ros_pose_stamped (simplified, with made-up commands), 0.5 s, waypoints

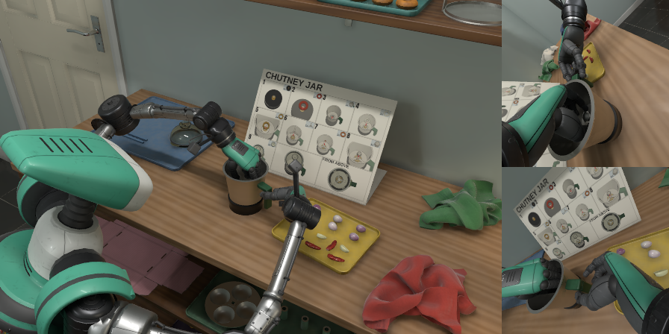R 638 -36 93, -35 85 -41, 93 25 -28, 20, tips 15 22 124, 15 71 125, 7 43 74, -10 40 66, -21 39 59. L 606 51 71, 11 7 -99, -57 82 -1, 16, tips 15 -25 124, 16 -68 126, 7 -43 74, -9 -40 66, -21 -39 59. Base. Camera 160 -889 878, 36 73 -58, 90 -44 0
right_pose: {position: {x: 0.6376, y: -0.0355, z: 0.0934}, orientation: {x: -0.568, y: -0.617, z: -0.230, w: 0.494}}
right_gripper: {position: 0.0201}
right_thumb: {thumb_x: 0.0153, thumb_y: 0.0220, thumb_z: 0.1242}
right_index: {index_x: 0.0153, index_y: 0.0711, index_z: 0.1249}
right_middle: {middle_x: 0.0065, middle_y: 0.0432, middle_z: 0.0737}
right_ring: {ring_x: -0.0098, ring_y: 0.0399, ring_z: 0.0659}
right_little: {little_x: -0.0215, little_y: 0.0390, little_z: 0.0592}
left_pose: {position: {x: 0.6060, y: 0.0513, z: 0.0709}, orientation: {x: -0.300, y: 0.951, z: 0.018, w: 0.065}}
left_gripper: {position: 0.0159}
left_thumb: {thumb_x: 0.0152, thumb_y: -0.0250, thumb_z: 0.1244}
left_index: {index_x: 0.0156, index_y: -0.0683, index_z: 0.1258}
left_middle: {middle_x: 0.0065, middle_y: -0.0434, middle_z: 0.0738}
left_ring: {ring_x: -0.0095, ring_y: -0.0401, ring_z: 0.0660}
left_little: {little_x: -0.0213, little_y: -0.0392, little_z: 0.0594}
base: {forward: 0.0000, left: 0.0000, turn_left: 0.000}

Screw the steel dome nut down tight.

right_pose: {position: {x: 0.6373, y: -0.0356, z: 0.0937}, orientation: {x: -0.568, y: -0.617, z: -0.230, w: 0.494}}
right_gripper: {position: 0.0197}
right_thumb: {thumb_x: 0.0154, thumb_y: 0.0222, thumb_z: 0.1241}
right_index: {index_x: 0.0152, index_y: 0.0709, index_z: 0.1248}
right_middle: {middle_x: 0.0065, middle_y: 0.0432, middle_z: 0.0731}
right_ring: {ring_x: -0.0099, ring_y: 0.0398, ring_z: 0.0659}
right_little: {little_x: -0.0212, little_y: 0.0391, little_z: 0.0589}
left_pose: {position: {x: 0.6070, y: 0.0509, z: 0.0715}, orientation: {x: -0.696, y: 0.714, z: 0.045, w: 0.055}}
left_gripper: {position: 0.0160}
left_thumb: {thumb_x: 0.0155, thumb_y: -0.0244, thumb_z: 0.1244}
left_index: {index_x: 0.0154, index_y: -0.0690, index_z: 0.1258}
left_middle: {middle_x: 0.0065, middle_y: -0.0433, middle_z: 0.0738}
left_ring: {ring_x: -0.0095, ring_y: -0.0402, ring_z: 0.0658}
left_little: {little_x: -0.0209, little_y: -0.0393, little_z: 0.0595}
